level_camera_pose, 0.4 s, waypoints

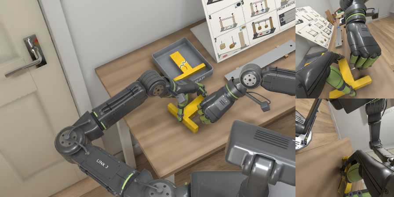R 109 1315 777, -40 88 26, -64 -6 -77, 2, tips 16 33 124, 16 56 126, 7 45 64, -10 43 57, -22 42 52. L 73 1308 815, 22 95 -20, -72 2 -69, 96, tips 15 16 121, 22 -107 124, 4 -105 126, -12 -102 122, -28 -105 101. Base. Camera 2139, -5 84 55, 100 6 0
R527829444460588526436494423002t500500500i500500500m500500500r500500500l500500500 L518827454522595480428502431096t500500500i500500500m500500500r500500500l500500500 B500500500

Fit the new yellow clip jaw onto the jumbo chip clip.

R526829445460588526436494423000t501508498i501493498r500499501 L518827454521595479428501431093t501483504i498512503m500507501
